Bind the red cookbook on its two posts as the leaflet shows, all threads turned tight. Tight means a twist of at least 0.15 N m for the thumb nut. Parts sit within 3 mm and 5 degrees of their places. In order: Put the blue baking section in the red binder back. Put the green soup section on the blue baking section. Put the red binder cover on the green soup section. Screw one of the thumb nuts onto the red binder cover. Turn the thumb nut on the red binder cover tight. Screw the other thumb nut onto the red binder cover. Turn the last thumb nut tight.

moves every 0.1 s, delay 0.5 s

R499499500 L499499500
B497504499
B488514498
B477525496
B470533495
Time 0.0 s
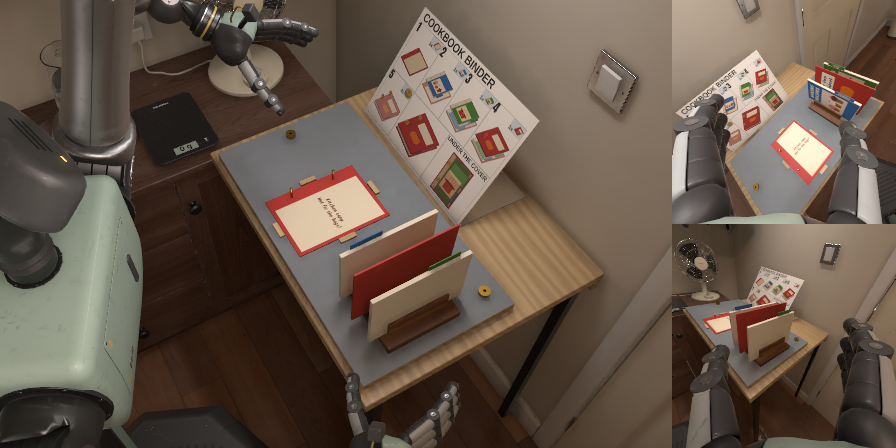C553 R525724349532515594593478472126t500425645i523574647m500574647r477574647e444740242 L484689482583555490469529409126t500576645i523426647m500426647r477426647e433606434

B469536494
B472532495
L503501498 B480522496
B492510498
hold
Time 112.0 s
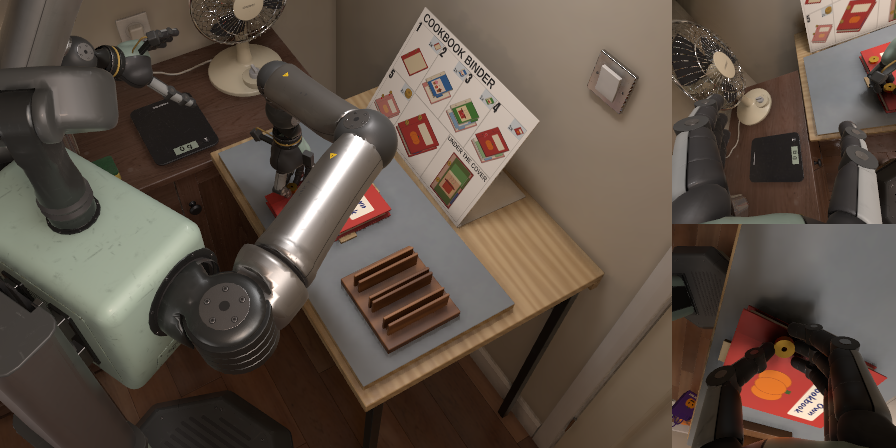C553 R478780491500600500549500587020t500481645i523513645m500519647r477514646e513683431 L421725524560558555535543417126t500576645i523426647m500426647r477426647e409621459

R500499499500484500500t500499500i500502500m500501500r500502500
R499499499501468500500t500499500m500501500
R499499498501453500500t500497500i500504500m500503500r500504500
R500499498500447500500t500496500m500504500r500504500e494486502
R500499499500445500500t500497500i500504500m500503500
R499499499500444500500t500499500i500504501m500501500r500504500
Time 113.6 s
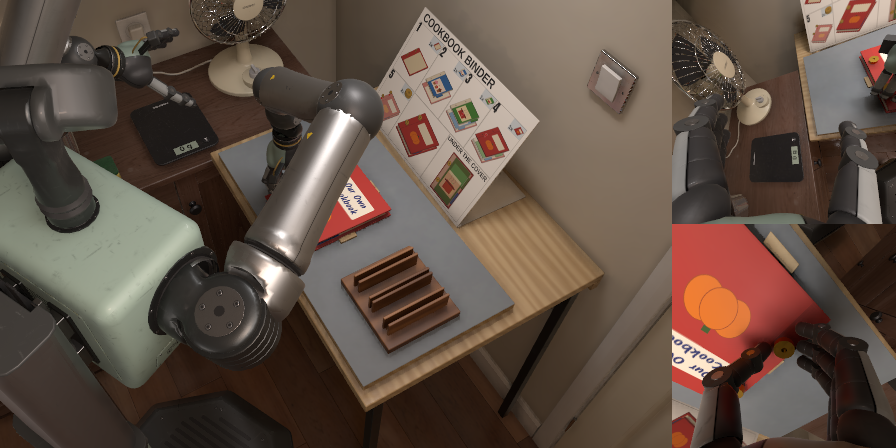C553 R478780491500600500401500512029t500476645i523522646m500522646r477522646e506667433 L422725524560558555535543417126t500576645i523426647m500426647r477426647e409621460

R499499498500445500500e500503501
R500499499500445500500e499502501
R500499499501445500500e498500501
R500499499501445500500e499501501
R500499498500445500500e500502501
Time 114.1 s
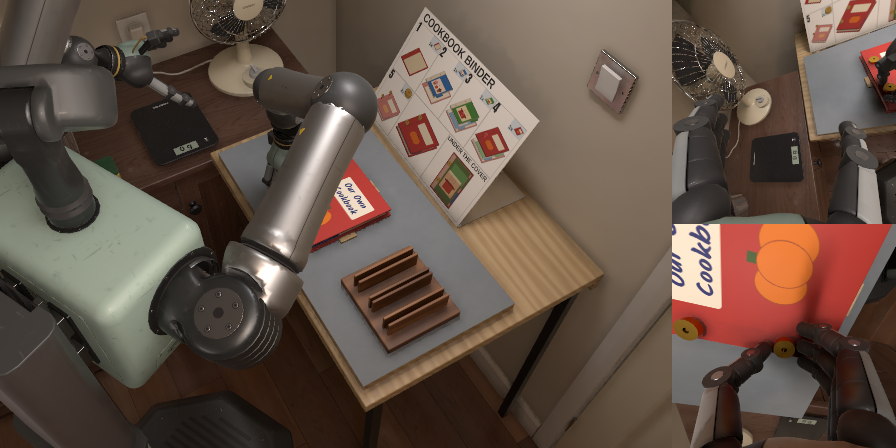C553 R478780491500600500439500421029t500476645i523523646m500522646r477523646e505665433 L422725524560558555535543417126t500576645i523426647m500426647r477426647e409621460

R500499498500445500500e500503501
R500499499500445500500e498501501
R500499499500445500500e498500501
R500499499500445500500e499501501
R500499498500445500500e500503501
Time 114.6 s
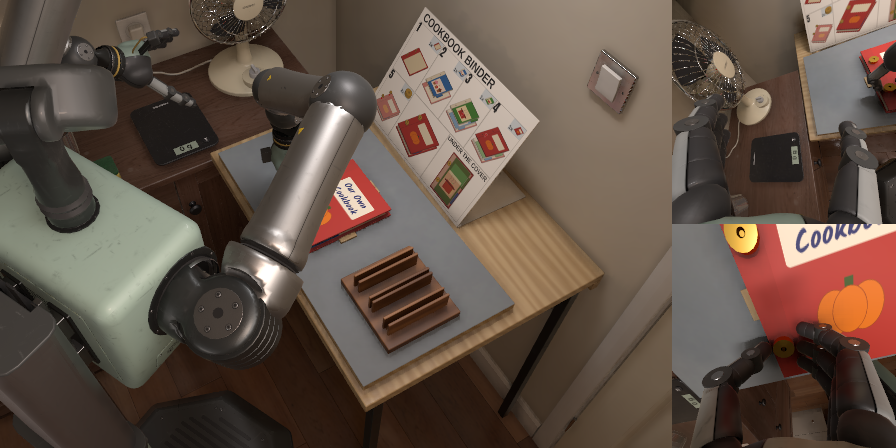C553 R478780491500600500538500408029t500476645i523523646m500522646r477523646e505665433 L421725524560558555535543417126t500576645i523426647m500426647r477426647e409621460

R500499498500445500500
R500499499500445500500e492492501
R500499499500449500500
R500499499500468500500
hold
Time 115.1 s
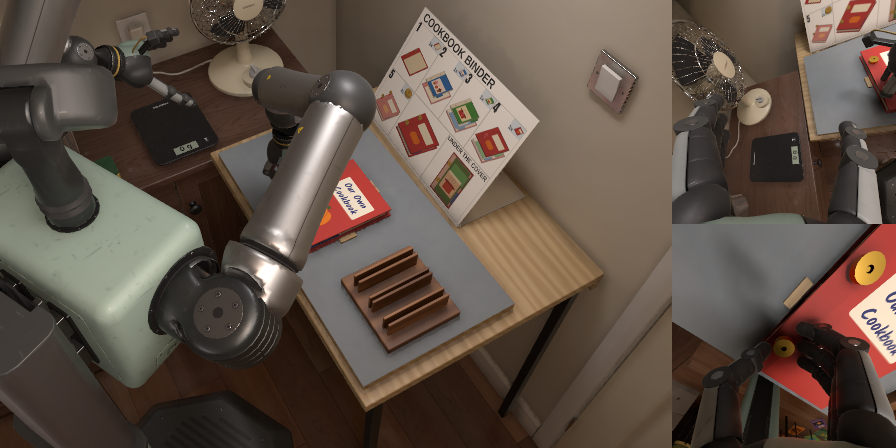C553 R478780491500600500599500486029t500476645i523523646m500522646r477523646e504665433 L421725524560558555535543417126t500576645i523426647m500426647r477426647e409621461

hold
R501499499501500501500
hold
R500499498500500500500
Rt500502500i500499500m500499500r500499500
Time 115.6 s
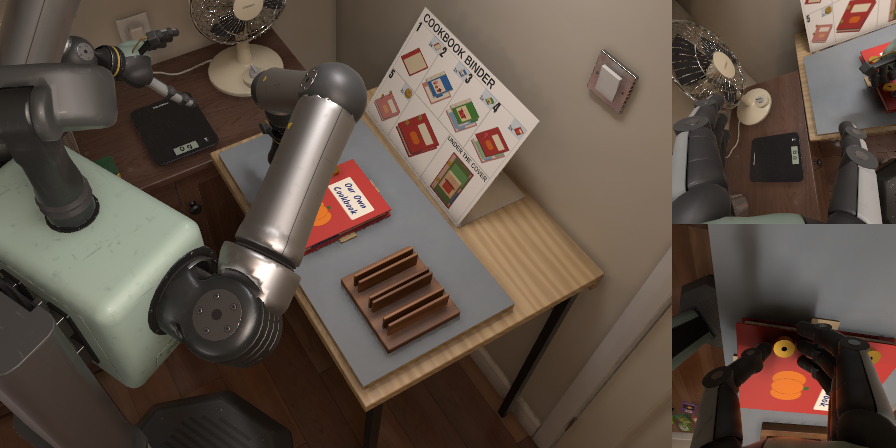C553 R478780491501600499572500569029t500476645i523523646m500522646r477523646e501661433 L421725524560558555535543417126t500576645i523426647m500426647r477426647e409621461

R500500499500502500500t500505500i500496500m500496500r500496500
R500500499500504500500
R500500499500506500500i500496500m500496500r500496500
R500499498500511500500t500504499i500499500m500498500r500499500
R501499498500527500500t500512495i500496498m500495498r500496498
